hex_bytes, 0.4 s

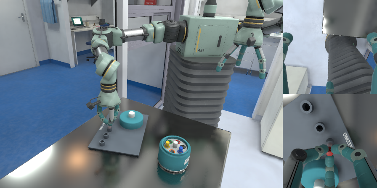R -113 460 644, 0 100 0, -37 0 93, 9, tips 0 -12 146, 10 5 147, -13 7 146. L 382 209 667, 0 100 0, -99 0 -12, 142, tips 0 82 147, 71 -41 147, -71 -41 147. Base. Camera 517, 2 45 89, 100 -5 0

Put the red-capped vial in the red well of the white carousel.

7FF8006F7800800800FFF8008237EF7DE7F07E38367E17DE800800800800800800000800800800800800800800800800800800800
